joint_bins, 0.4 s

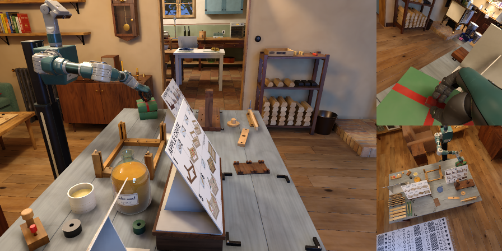R joints 84 9 -107 97 37 -55 94, 514 199 120, 2 23 -97, 93 35 10, 11, tips 15 32 124, 23 58 125, 6 58 125, -10 43 56, -22 42 51. Torso joints 691. Base. Camera 979 -1475 656, -9 91 -40, 100 9 -1

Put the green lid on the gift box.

125 129 129 121 137 137 122 0 128 128 128 128 128 128 128 128 128 128 128 128 128 128 128 128 128 128 128
